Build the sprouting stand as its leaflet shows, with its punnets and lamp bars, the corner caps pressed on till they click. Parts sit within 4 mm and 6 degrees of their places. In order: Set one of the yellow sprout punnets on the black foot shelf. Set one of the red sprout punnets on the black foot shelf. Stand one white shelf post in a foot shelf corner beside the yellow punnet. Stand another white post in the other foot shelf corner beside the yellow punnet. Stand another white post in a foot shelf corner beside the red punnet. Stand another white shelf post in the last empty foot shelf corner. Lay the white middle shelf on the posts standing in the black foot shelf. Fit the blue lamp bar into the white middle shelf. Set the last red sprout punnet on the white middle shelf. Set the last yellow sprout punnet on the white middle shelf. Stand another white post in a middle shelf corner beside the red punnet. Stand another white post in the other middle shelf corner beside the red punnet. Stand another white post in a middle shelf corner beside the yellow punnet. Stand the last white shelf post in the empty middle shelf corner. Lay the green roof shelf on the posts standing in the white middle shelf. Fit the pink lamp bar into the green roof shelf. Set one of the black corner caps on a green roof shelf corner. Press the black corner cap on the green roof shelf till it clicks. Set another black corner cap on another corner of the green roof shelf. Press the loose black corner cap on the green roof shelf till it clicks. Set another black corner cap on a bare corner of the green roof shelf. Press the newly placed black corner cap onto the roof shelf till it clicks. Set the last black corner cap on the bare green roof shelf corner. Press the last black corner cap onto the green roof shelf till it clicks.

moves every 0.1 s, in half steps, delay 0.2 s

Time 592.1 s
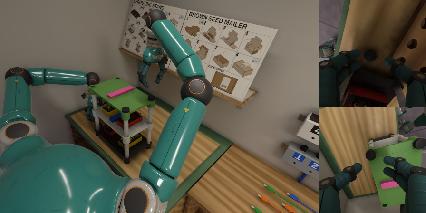C534 R498590427500600500418500443039t500471645i512528647m488528646e531567370 L422672467501600499540500592043t500531645i512470647m488470647e356602435

L513538487t500496500i500504500m500504500e510506507
L511544489503500500500t500495500i500505500m500505500e510508507
L506540494m500505500e506512506
L501526499500500500500t500495500i500505500m500505500e504508504
Lt500495500i500505500m500505500
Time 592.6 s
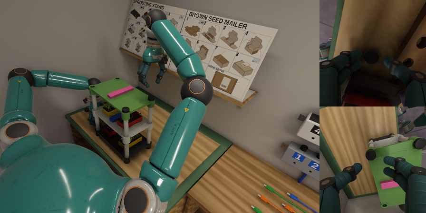C534 R498590427500600500418500443039t500471645i512528647m488528646e531567370 L424680465500600501540499592035t500527645i512474647m488474647e358604436

L500500500t500495500i500505500m500505500
Lt500495500i500505500m500505500
Lt500495500i500505500m500505500
Lt500500501i500505500m500502500
Lt500497499i500502499m500503499
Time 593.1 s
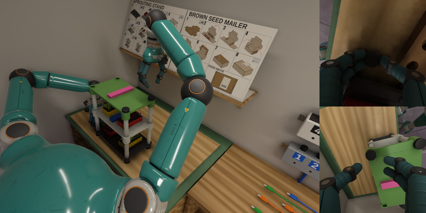C534 R498590427500600500418500443039t500471645i512528647m488528646e531567370 L424681465500600501540499592024t500521646i512480647m488480647e358604437

L500498500t500488495i500508497m500509497
L500486500t500480492i500513495m500514495
L500472500t500484494i500511496m500512496
L500466500m500512496
L499466501
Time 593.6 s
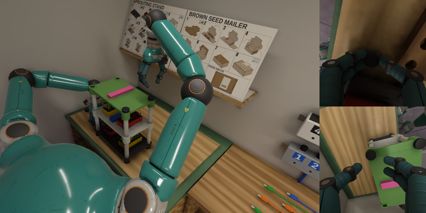C534 R498590427500600500418500443039t500471645i512528647m488528646e531567370 L424679465500600500540499592020t500519645i512481646m488481647e358603436

L497468503
L494470506
L489470511
L485464516
L489442511
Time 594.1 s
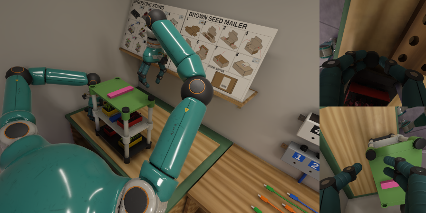C534 R498590427500600500418500443039t500471645i512528647m488528646e531567370 L423670466501600501540499592020t500519645i512481646m488481647e356601435

L497416506
L500400500e504466490
L500394500e508464491
L500394500e514466494
L501394501e518466495
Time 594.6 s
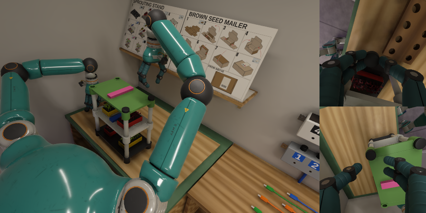C534 R498590427500600500418500443039t500471645i512528647m488528646e531567370 L421648467501600500540499592020t500519645i512481646m488481647e356594432

L503396500500500503500t500485494i500512496m500513495e521468495
L506394500e525468497
L514396503t500484494i500513496m500514495e540462499
L527400507t500483493i500514495m500515495
L547410509500500500500t500482493
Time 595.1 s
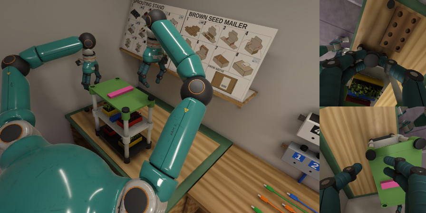C534 R498590427500600500418500443039t500471645i512528647m488528646e531567370 L423619468500600500540499592020t500519645i512481646m488481646e363584431

L564420512t500481492i500515494m500516494
L579440516500500500500t500480491i500516494m500517493
L589458517e610470498
L587478517500500500500e600480491
L577496516e588492493
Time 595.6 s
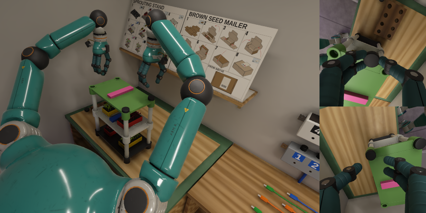C534 R498590427500600500418500443039t500471645i512528647m488528646e531567370 L440600471500600499540500591020t500519645i512482646m488482646e387576433

L551520511
L524532507
L506524503
hold
L500500500499500499500
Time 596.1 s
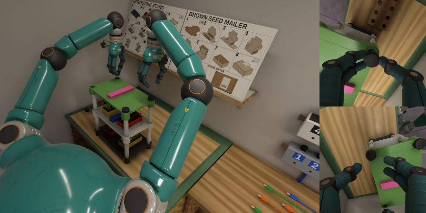C534 R498590427500600500418500443039t500471645i512528647m488528646e531567370 L452603474500600500540500591020t500519645i512482646m488482646e399576433

hold
hold
L500504500503500500500
L500508500
L500514500503500500500
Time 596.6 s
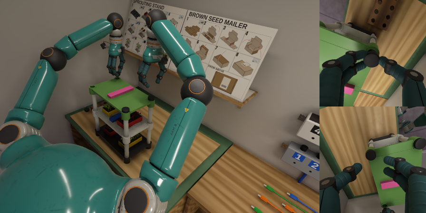C534 R498590427500600500418500443039t500471645i512528647m488528646e531567370 L452604474501600500540500591020t500519645i512482646m488482646e399577433

L500518500
L500522500
L500522500
L499514499
L500506500
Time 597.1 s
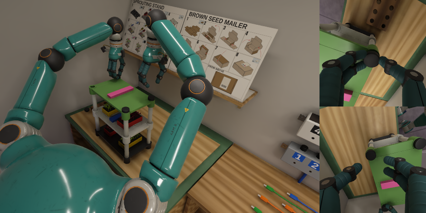C534 R498590427500600500418500443039t500471645i512528647m488528646e531567370 L452608474501600501540499591020t500519645i512482646m488482646e396579435

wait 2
L500504500t500485494i500512496m500512496
L500502500t500495498i500504499m500504499
Lt500501500i500499500m500499500
Lt500502500i500498500m500498500
Lt500503500i500497500m500496500
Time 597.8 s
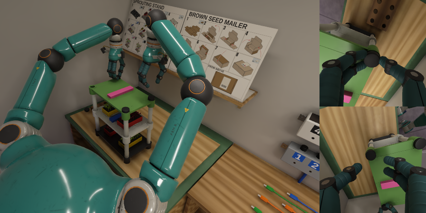C534 R498590427500600500418500443039t500471645i512528647m488528646e531567370 L452608474501600501540499591021t500520645i512482646m488482646e395579435

L499500501i500497500
Lt500502500i500497500m500497500
Lt500502500
Li500498500
L501496499m500499500
L501484499t500501500
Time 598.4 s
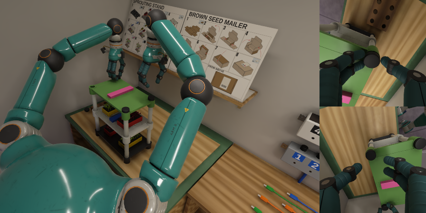C534 R498590427500600500418500443039t500471645i512528647m488528646e531567370 L452608474501600501540499591030t500524645i512477646m488477646e395579435

L500472500
L500478500
hold
hold
Lt500496500i500503500m500503500
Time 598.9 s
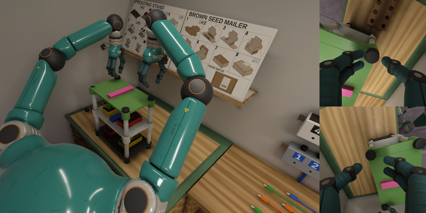C534 R498590427500600500418500443039t500471645i512528647m488528646e531567370 L452604474501600501540499591032t500525645i512476646m488476646e397577434

Li500509500m500509500
Lt500496500i500504500m500504500
Lt500496500i500504500m500504500
Lt500496500i500504500m500503500
Lt500496500
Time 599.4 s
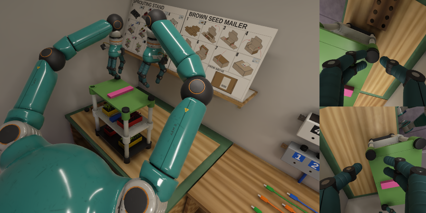C534 R498590427500600500418500443039t500471645i512528647m488528646e531567370 L452604474501600501540499591022t500521645i512482646m488482646e397577434

Lt500499500i500501500m500501500
Lt500492497i500505498m500506498
Lt500498500i500502500m500501500
Lt500491497i500507498m500506498
Lt500502501i500499501m500499501
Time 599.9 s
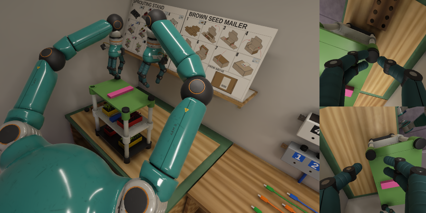C534 R498590427500600500418500443039t500471645i512528647m488528646e531567370 L452604474501600501540499591010t500514644i512487645m488487645e397577434

Lt500497499i500502499m500503499
L500502500t500504502i500496501m500497501
L500510500i500497501m500498501
L500518500
L500520500e490502502
L500524503
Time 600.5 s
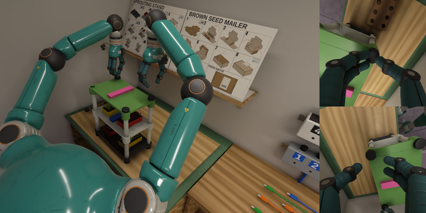C534 R498590427500600500418500443039t500471645i512528647m488528646e531567370 L452605474501600501541499591011t500515645i512486646m488486646e397578434

L500528506i500497502m500497502
L500532506
L500532506i500495503m500495503
L502530507t500497499i500496502m500496502
L500514508t500494498i500499501m500499501
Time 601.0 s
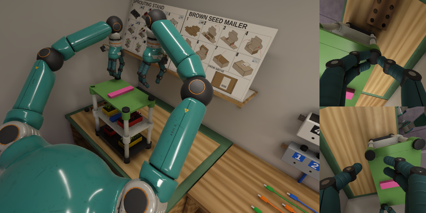C534 R498590426500600500418500443039t500471645i512528647m488528646e531567370 L452606473502600502541498591010t500517646i512489644m488489644e395578434

L500498508t500492497i500500501m500500501
L500492506t500497498i500497501m500497501
L501488501t500507501i500492502m500492502
Lt500514502i500487502m500487502
L501498499t500513502
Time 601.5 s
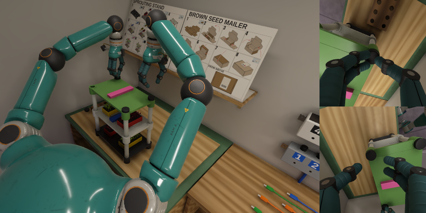C534 R498590427500600500418500443039t500471645i512528647m488528646e531567370 L452605474501600501540499591007t500512643i512487645m488487645e397577434

L500504500
L499506501
L500512500
L500516500t500496500i500505500m500505500
L500516500t500495500
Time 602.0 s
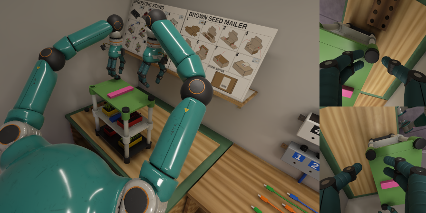C534 R498590427500600500418500443039t500471645i512528647m488528646e531567370 L452605474501600501540499591033t500526645i512476647m488476647e397578434

L500514500t500495500i500506500m500506500
Lt500495500i500506500m500506500
L500504500t500499500i500502500m500506500
Lt500492497i500506498m500506498
Lt500484493i500511495m500511495
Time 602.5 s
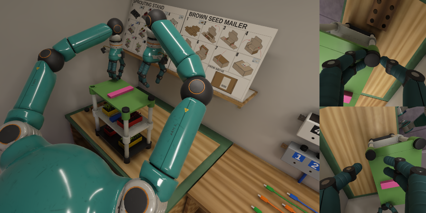C534 R498590427500600500418500443039t500471645i512528647m488528646e531567370 L452608474501600501540499591023t500522646i512481647m488482647e395579435

Lt500477490i500516493m500515493
Lt500479491
L500496500m500516494
L500494500
L500494500
L500496500
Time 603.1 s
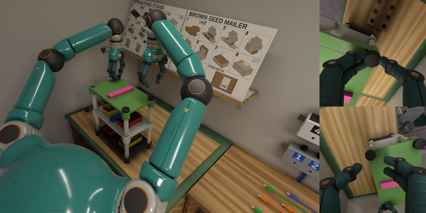C534 R498590427500600500418500443039t500471645i512528647m488528646e531567370 L452608474501600501541499591020t500520645i512482646m488482646e396579435

hold
hold
L500502500t500484494i500512496m500512496
L500506500t500495499i500504499m500504499
Lt500501500i500499500m500499500
L500502500t500502500i500498500m500498500
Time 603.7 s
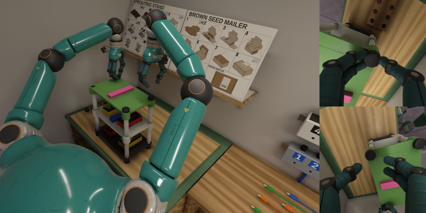C534 R498590427500600500418500443039t500471645i512528647m488528646e531567370 L452608474501600501541499591021t500520645i512482646m488482647e396579435

Lt500503500i500497500m500496500
L500498500t500504500i500496500m500496500
L500480500t500508500i500492500m500491500
L499458501t500504500i500495500m500495500
L490450504500496500500t500506500i500493500m500493500e520474483
L480460509500494500500t500503500m500496500
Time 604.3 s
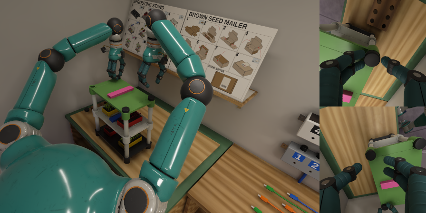C534 R498590427500600500418500443039t500471645i512528647m488528646e531567370 L452606474501600501540499591034t500527645i512476647m488475647e398577434

L461490518500490500500m500497500
L444526526500486500500
L431552534500482500500
L428562534500480500500
L428566534500480500500e429528509
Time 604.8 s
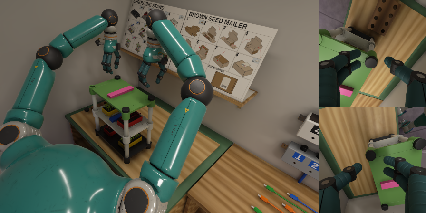C534 R498590427500600500418500443039t500471645i512528647m488528646e531567370 L442603478501600501532499595043t500531645i512470647m488470647e390578434

L428566534500480500500e434526505
L428566534500480500500e439526502
L428566534500480500500
L428566534499480499500
L428566534499480499500
